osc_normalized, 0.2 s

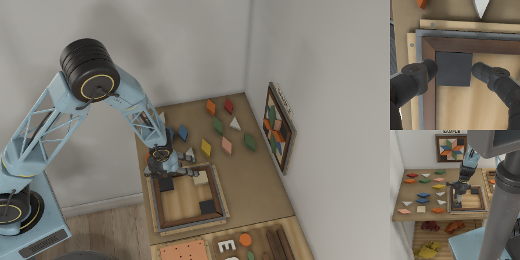R 569 33 70, 7 21 -98, 95 -33 0, 41, tips 0 -33 176, 30 124 157, 0 31 178, -30 122 159. Base. Camera 255 -829 1376, 31 58 -76, 86 -51 -4

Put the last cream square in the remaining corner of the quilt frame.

[0.044, 0.182, 0.002, -0.066, 0.028, -0.002, 0.46, 0.000, 0.000, 0.000, 0.000, 0.000, 0.000, 0.000, 0.000, 0.000, 0.000, 0.000, 0.000, 0.000, 0.000, 0.000]
